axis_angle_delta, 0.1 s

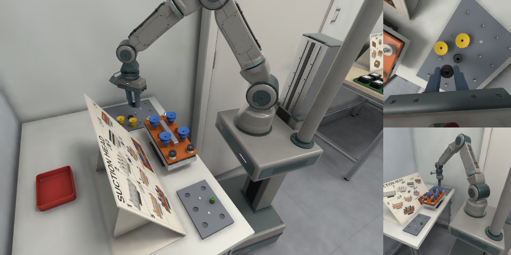R 524 -220 101, -1 0 -100, 74 -67 -1, 25. Base. Camera 586 590 621, -30 -72 -63, -94 33 7

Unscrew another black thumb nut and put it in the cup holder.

position: 1.9 -4.7 -3.3; rotation: -0.01 -0.01 -1.00 26.5; gripper: 0.0
base: 0.0 0.0 0.0
